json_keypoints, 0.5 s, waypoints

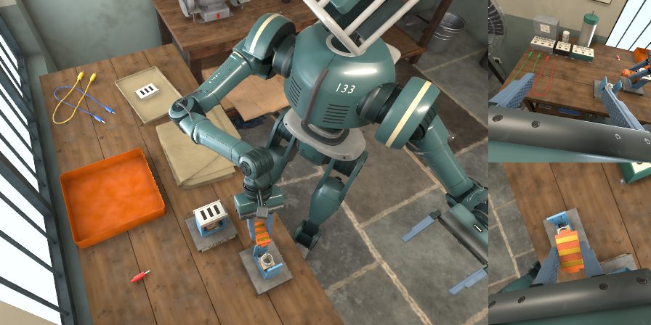R 455 73 174, 25 33 -91, 82 -57 2, 33. L 356 406 327, 81 -32 -48, -40 -92 -5, 110. Base. Camera 773 222 964, -48 -33 -82, -61 79 4
{"right": {"points": [425.4, 33.2, 283.3, 433.0, 87.9, 173.5, 476.8, 57.6, 174.4]}, "left": {"points": [258.0, 444.9, 384.8, 329.8, 346.4, 323.4, 381.3, 465.6, 330.1]}, "base": [0.0, 0.0, 0.000]}

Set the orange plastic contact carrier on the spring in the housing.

{"right": {"points": [440.4, 68.8, 252.9, 455.9, 117.2, 143.8, 473.8, 108.2, 144.2]}, "left": {"points": [257.9, 445.0, 384.8, 329.6, 346.4, 323.5, 381.2, 465.5, 330.2]}, "base": [-0.2, 0.0, 0.000]}
